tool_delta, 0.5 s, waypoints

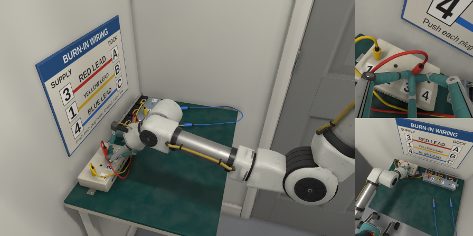R -229 620 613, -67 71 21, 33 2 95, 0, tips 0 -9 197, -2 6 195, -1 -4 193. Base. Camera 669, 0 60 80, 100 0 0

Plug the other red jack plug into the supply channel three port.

R495502510500500500500t500505500i503495501m499505503 B500500500
